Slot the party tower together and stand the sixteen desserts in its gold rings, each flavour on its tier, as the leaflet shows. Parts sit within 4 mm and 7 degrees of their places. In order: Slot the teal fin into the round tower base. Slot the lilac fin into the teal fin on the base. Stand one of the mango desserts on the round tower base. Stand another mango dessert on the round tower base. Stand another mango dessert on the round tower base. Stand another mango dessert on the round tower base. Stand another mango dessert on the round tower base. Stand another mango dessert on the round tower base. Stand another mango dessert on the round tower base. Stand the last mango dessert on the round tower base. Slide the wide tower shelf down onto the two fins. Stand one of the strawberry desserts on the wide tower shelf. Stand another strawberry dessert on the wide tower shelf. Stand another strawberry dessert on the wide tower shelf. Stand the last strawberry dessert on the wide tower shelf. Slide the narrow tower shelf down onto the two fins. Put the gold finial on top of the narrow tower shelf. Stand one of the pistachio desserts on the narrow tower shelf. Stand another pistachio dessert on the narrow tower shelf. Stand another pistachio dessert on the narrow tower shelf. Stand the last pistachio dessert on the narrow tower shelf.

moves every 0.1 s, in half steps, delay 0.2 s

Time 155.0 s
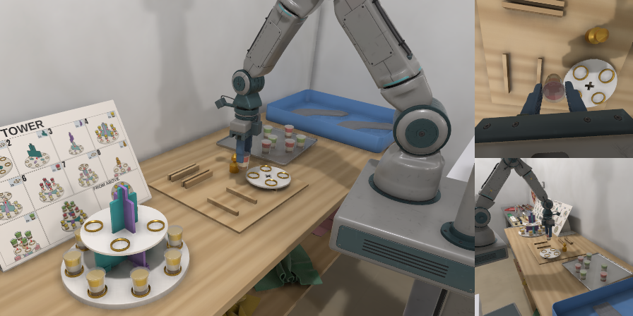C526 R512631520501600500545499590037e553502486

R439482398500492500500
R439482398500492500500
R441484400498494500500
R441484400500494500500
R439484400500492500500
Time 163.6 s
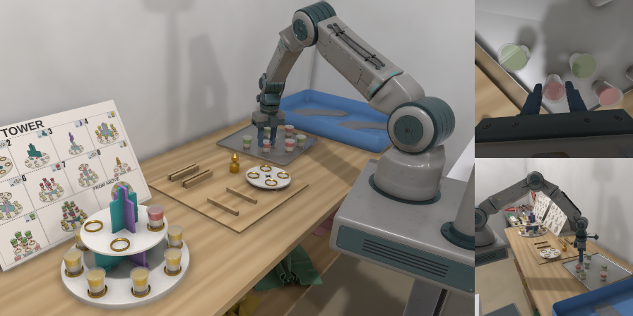C526 R537651595500600500592500540038e554534531

R475428462500498502495
R457438433500498500504
R442452412500498500500
R437460406500498500500
R437466404e473460426
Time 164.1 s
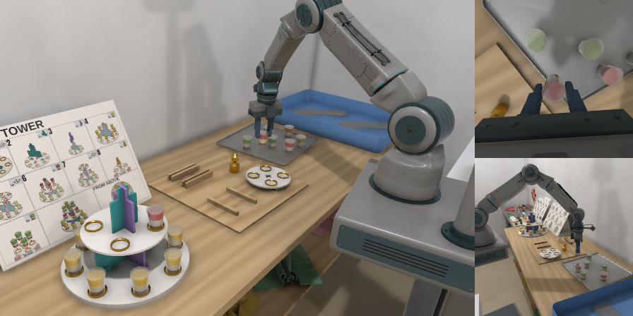C526 R531638586500600501591500541037e554524524

R437468404500498500500
R435468402
R437468402498496500500
R439468402
R437470404
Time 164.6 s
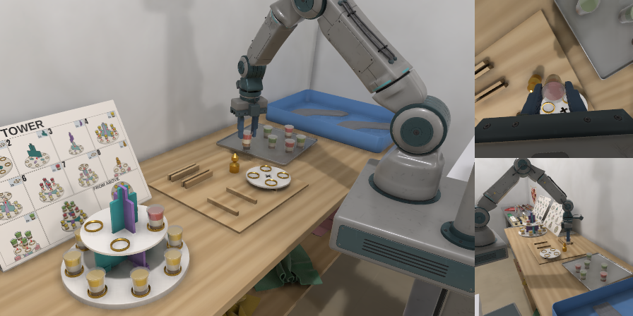C526 R516629561500600501591500542037e548514505

R435472402500498500500
R435474402500496500500
R437478402
R437480400500498500500
R435482400500498500500
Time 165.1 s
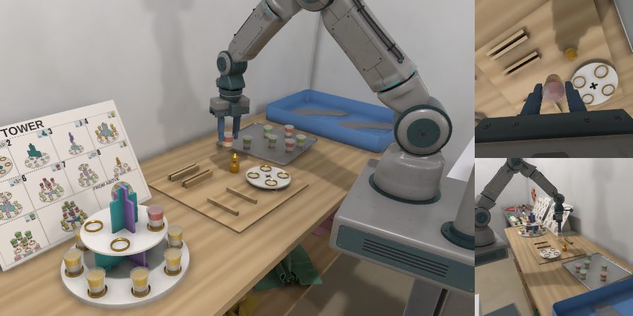C526 R500622537500600500589500545037e546508489

R435484400
R435486400500496500500
R435488400
R435492400
R435494400498498500500
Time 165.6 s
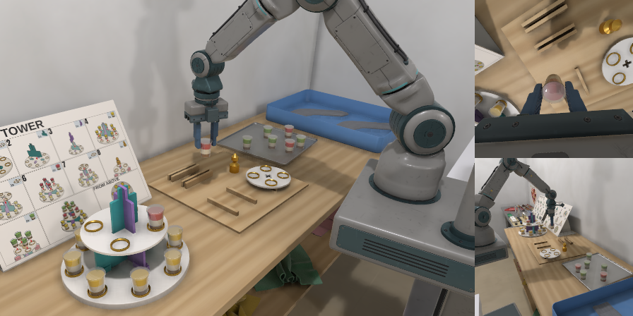C526 R484618512500600501588500547037e544507474

R435496400498496500500e478522447
R435498398
R435502398
R435502398500498502500
R435500400500496502500
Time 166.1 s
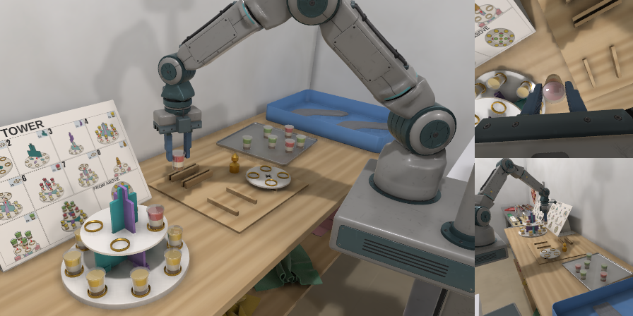C526 R468617486500600500587500549037e538512461

R435500400
R435502400500498500500
R439508404500498500500
R453518423
R466526446498498502500
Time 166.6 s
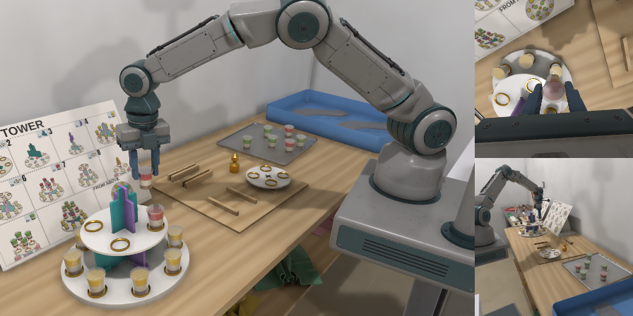C526 R452618462500600500586500551037e532521450

R482520475498498502500
hold
hold
hold
hold
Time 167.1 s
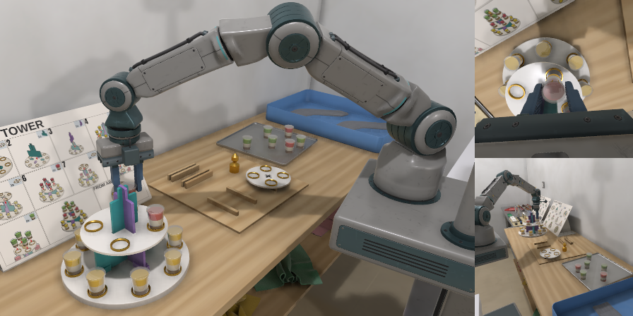C526 R446622452500600500586500552037e527530446

R500510502
R500520504
R500528502
R500524502
R500516500
hold
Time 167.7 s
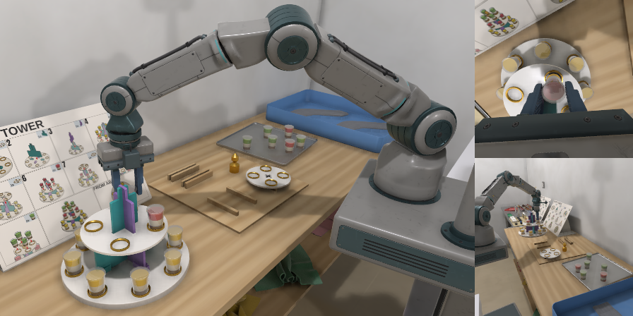C526 R446625452500600500586500552037e527531446

hold
hold
R500500500500500500511
hold
hold
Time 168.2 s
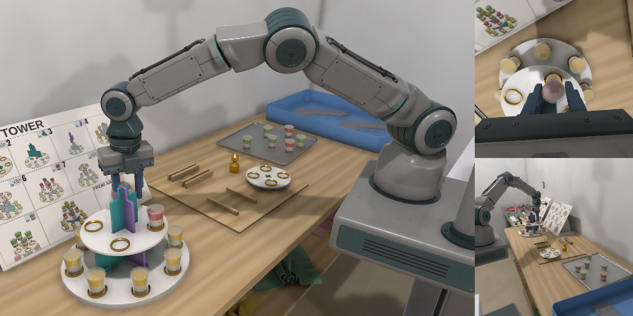C526 R446627452500600500586500552038e526532446

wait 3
R502468502
R507440508
R526428534500502500500
R550444563
R566472588500504500500
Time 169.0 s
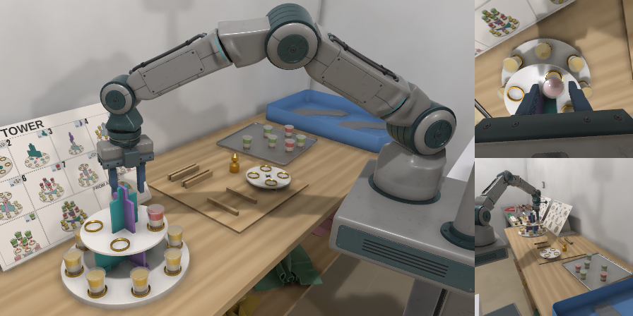C526 R446621453500600500586501552048e528529447

R573498595500504500506e534448530
R575514597
R575518595
R575516597500502498500
R575518597
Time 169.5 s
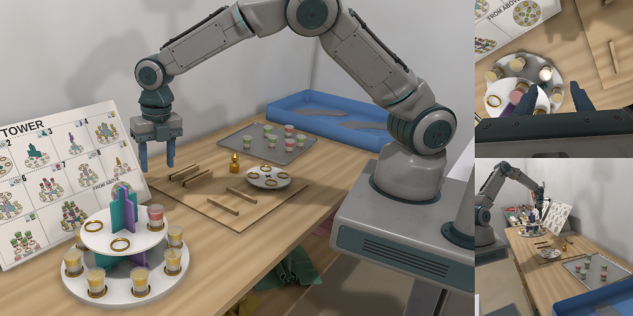C526 R462616473499600500587501550054e537515454

R575518597
R577518595500502500500
R577516597500504500500
R575516595
R575518595
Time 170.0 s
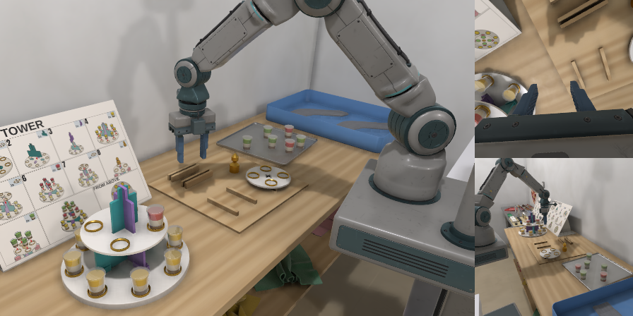C526 R480620497500600500587501549054e542508466

R575518595502502500500
R575518597500504498500
R575516597
R575518597500502500500
R577518595502502500500e514504555
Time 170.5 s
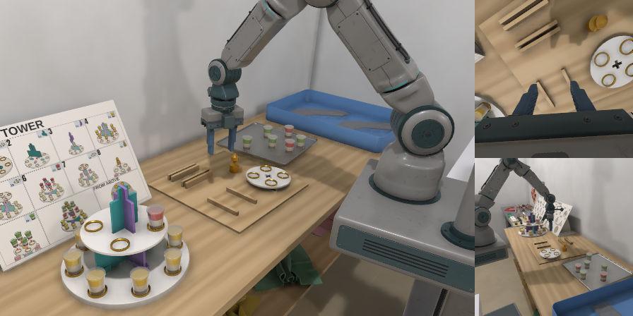C526 R499625520500600500589500546054e547505479

R577518595e512508555
R575518595500502500500e514512559
R575518597500504500500e519514565
R577516597
R575516595
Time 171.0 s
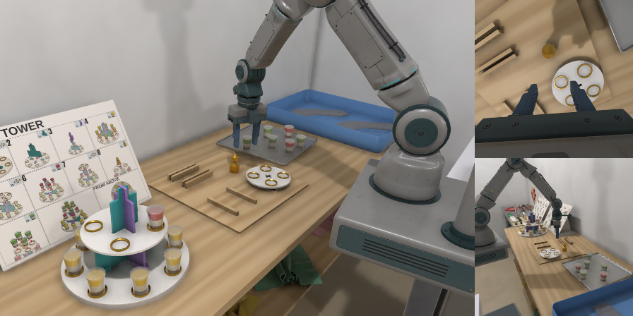C526 R517629544500600500589500545054e550507494

R575518595500502500500
R575518595
R577518595500502500500
R575518595500502500500
R575518595
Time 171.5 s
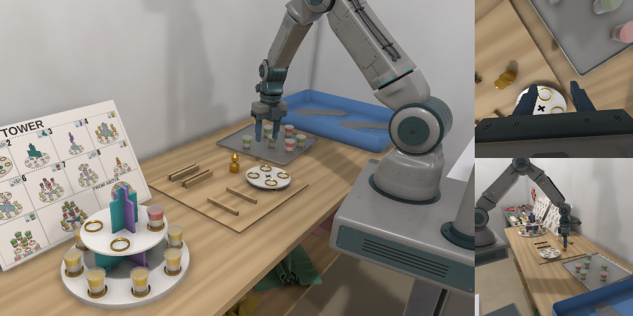C526 R536634569500600500590501543054e557511512

R575518595500502498500
R573520591502504498500
R557530572
R539534547
R520524523
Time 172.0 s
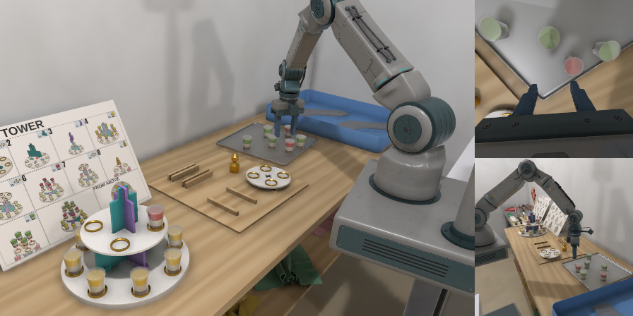C526 R554638593500600499591500541054e564521529

R507510508
hold
hold
hold
R500514502
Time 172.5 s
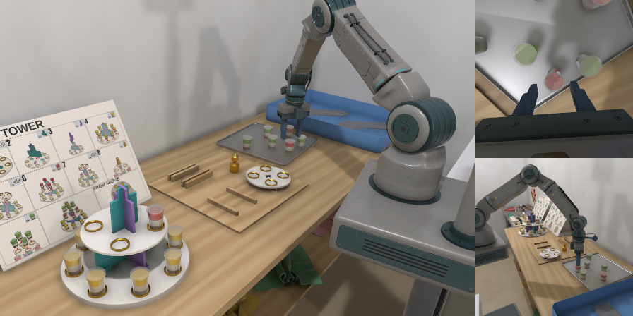C526 R559643599500600500592500540054e567526534

R500530504500502502500
R500540504
R502534502
R500520498
hold
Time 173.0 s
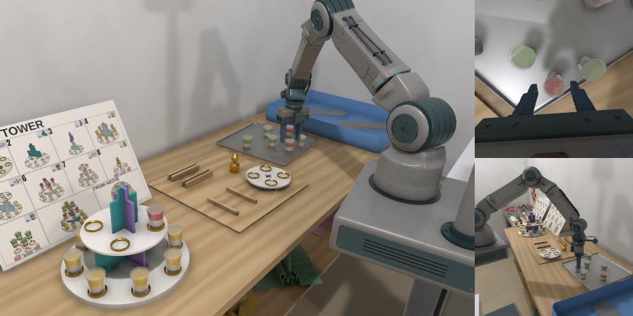C526 R559648600500600500592500540054e567529536

hold
R500498500500500500482
hold
R500500500
hold
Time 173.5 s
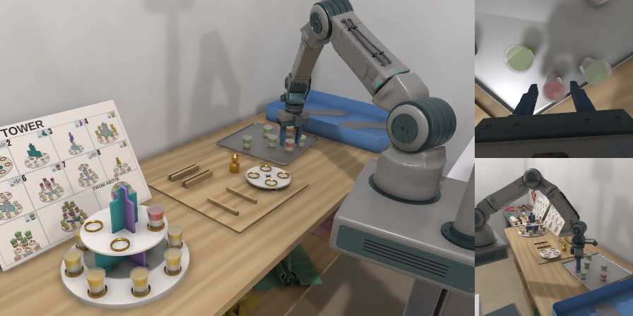C526 R559650599499600500592501539041e567530537

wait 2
R498470496500500500495
R495442484e494460468
R481436451502500500495
R466454416500500500504
R455472395
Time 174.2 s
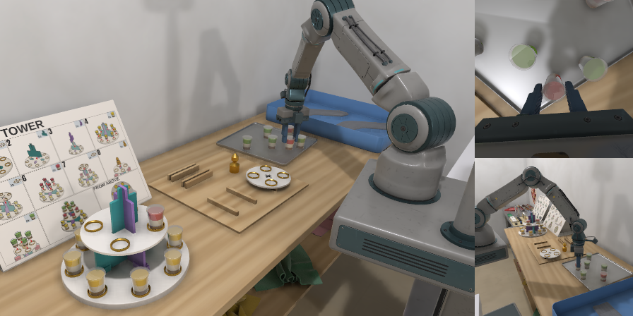C526 R559645599499600500592500539037e566526535

R454482389
R454488387
R452488387
R452488387
R452488387
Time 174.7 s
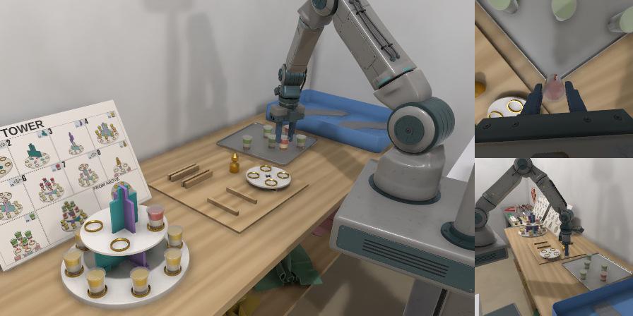C526 R549638574500600500592500540037e562512518

R454488387
R454488389
R454488389
R452488387
R452486387
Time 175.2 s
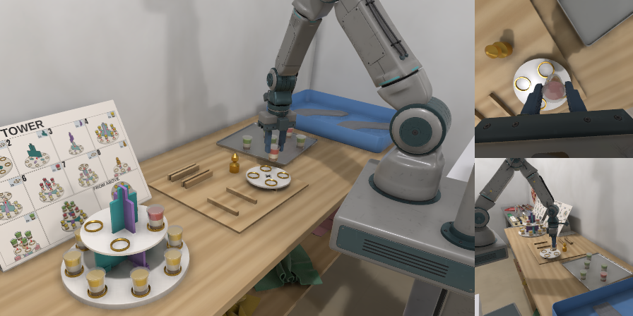C526 R538635546500600500592500540037e558504500

R452488387
R454488387
R454488387
R452486389
R452488387
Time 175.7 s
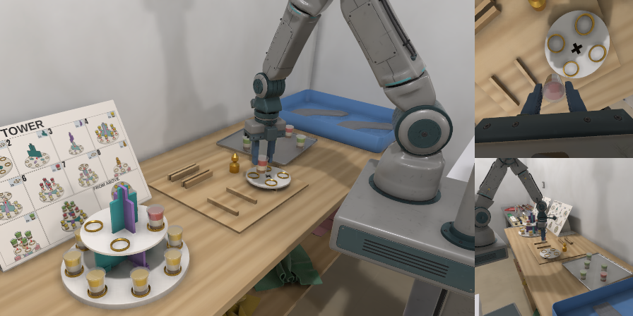C526 R526632517500600500592500540037e556499481

R452488387e499496424
R454488387
R452488387
R452488389
R450486389
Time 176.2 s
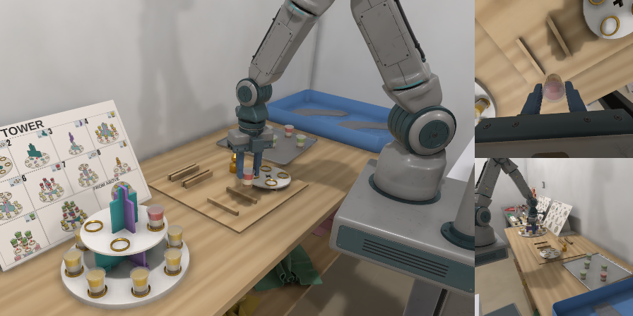C526 R515629489500600500592500540037e556497463

R450486389500500502500
R446488389
R444488392
R442488394
R440486394
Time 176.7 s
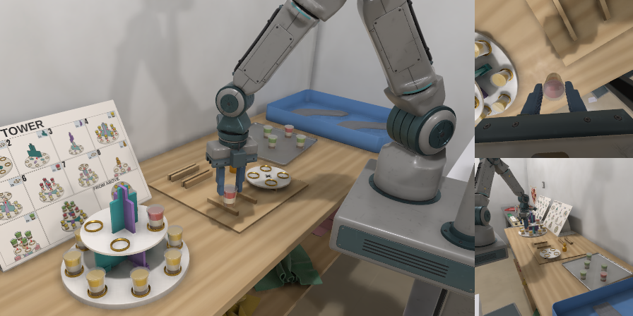C526 R503626461500600500592500540037e556499447

R437486396
R431486401
R425486407e474542450
R418486414
R405486430
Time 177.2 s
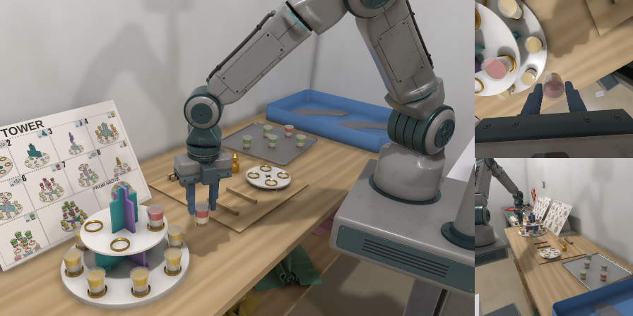C526 R488622435500600500592500540037e553505434

R392488453
R384488478
R387492492
R408506498
R434520501
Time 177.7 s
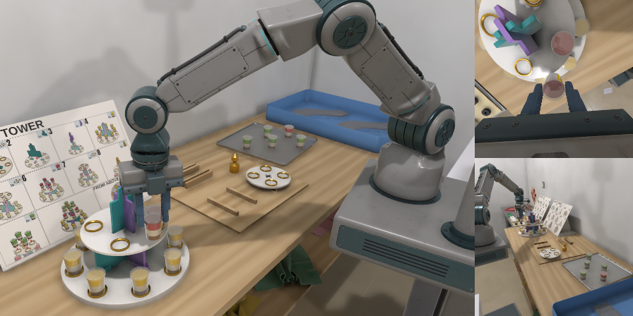C526 R463619420500600500592499540037e541521427

R466518500500498502500
R488506501
hold
hold
hold
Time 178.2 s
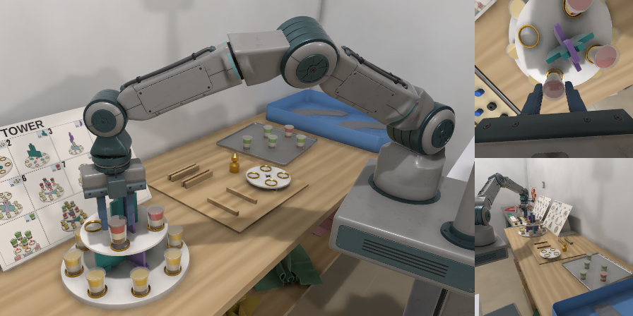C526 R449621419500600500592500540037e531534429

R502508500
R502516502
R502524502
R502522502
R502514500
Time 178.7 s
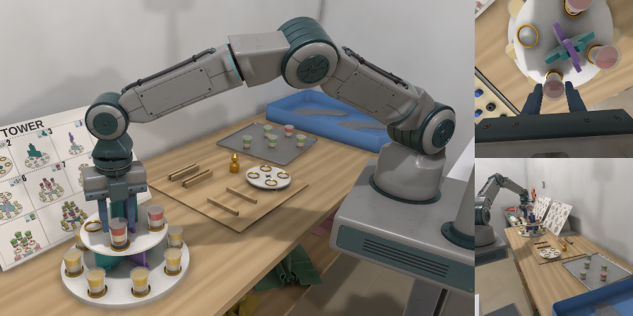C526 R449623419500600500592500540037e531534428

hold
hold
R500502500500500500511
hold
hold
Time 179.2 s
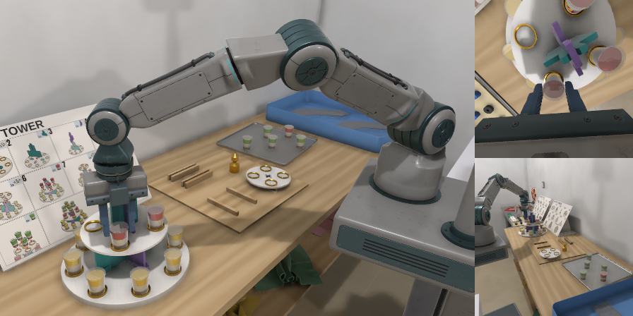C526 R449625420500600500592500540037e531535428

hold
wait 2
R502468500
R510438503
R539424517
R572442533502500500500
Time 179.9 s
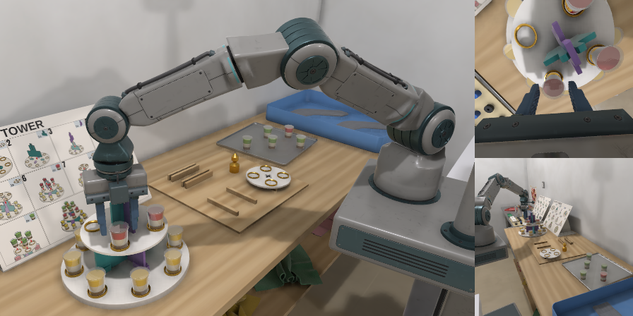C526 R449622419500600500592500540048e531534428

R596470549
R601494561504500502506e569420507
R594510578
R583514590504500500500
R573514603504502500500
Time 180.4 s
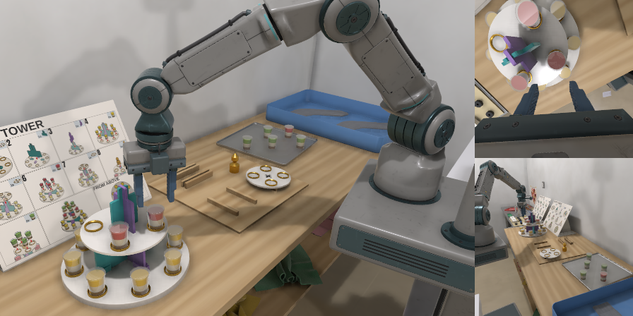C526 R469613430498600502591501540054e545514431

R568514606
R564514606502500500500
R560514610504500500500
R556514612
R556514612
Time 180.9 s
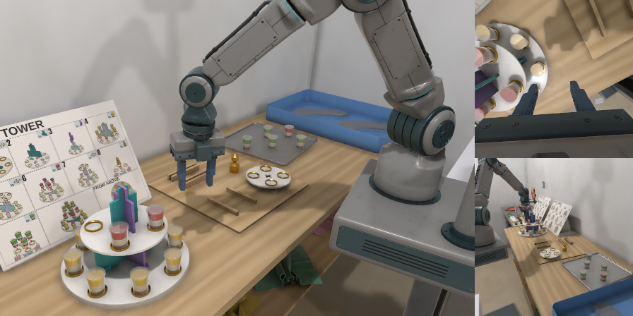C526 R486617455497600504592501540054e553503440

R554514613502500500500
R552514613
R550512613
R552514613502500500500e498494552
R550514615e496498554
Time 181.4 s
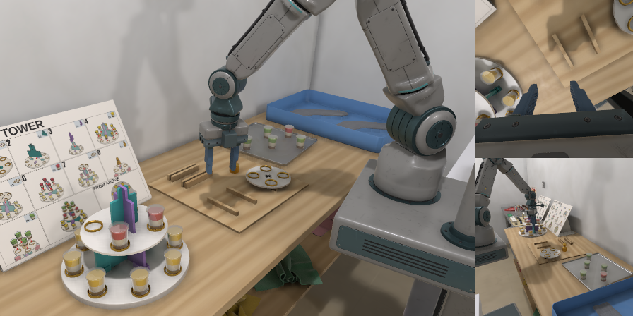C526 R499621483497600506592500540054e555498453

R550514613
R550514615502500500500
R548512615
R548512615504500502500
R548514615
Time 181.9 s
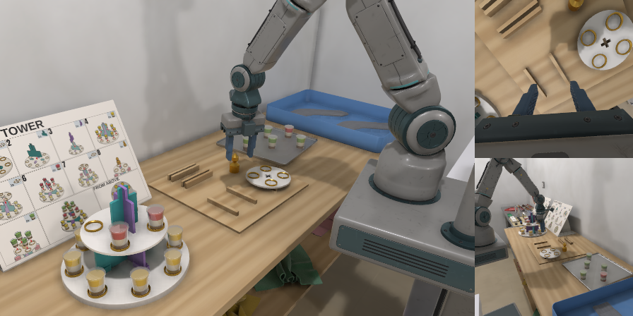C526 R511624512497600507592500540054e555498469

R550514615
R548514613502500500500
R548514613
R550514613504500502500
R550512615
